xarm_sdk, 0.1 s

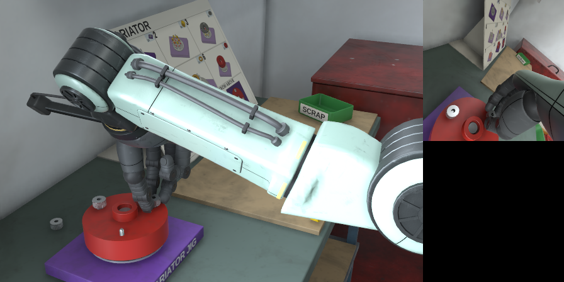R 614 -50 891, 1 0 -100, 8 -100 0, 10, tips 19 43 148, 31 71 150, 8 73 149, -13 48 72. Camera 238 451 1278, 44 -79 -43, -88 -48 0
arm.set_servo_cartesian([614.2, -50.5, 891.1, 179.9, -0.3, 4.8])
arm.set_gripper_position(72)
arm.move_thumb(19.0, 43.0, 148.3)
arm.move_index(30.9, 71.1, 150.1)
arm.move_middle(8.2, 72.7, 149.3)
arm.move_ring(-13.4, 48.4, 72.2)

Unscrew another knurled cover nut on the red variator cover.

arm.set_servo_cartesian([613.5, -50.9, 890.0, 179.9, -0.3, 13.3])
arm.set_gripper_position(0)
arm.move_thumb(22.0, 69.0, 138.3)
arm.move_index(28.9, 57.1, 145.1)
arm.move_middle(7.1, 61.8, 144.4)
arm.move_ring(-13.4, 49.2, 70.0)
